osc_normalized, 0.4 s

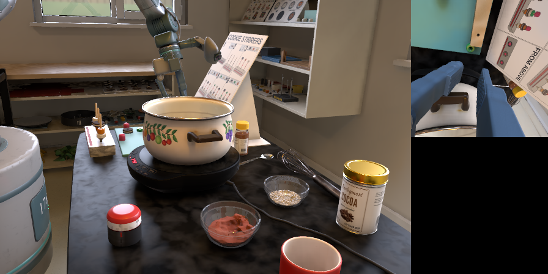R 543 315 146, 19 -27 -94, 98 -5 21, 29. Base. Camera 284 -710 397, 29 90 -32, 95 -30 2

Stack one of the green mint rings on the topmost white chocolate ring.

[0.027, -0.020, -0.375, -0.012, -0.004, -0.078, 0.36, 0.000, 0.000, 0.000]
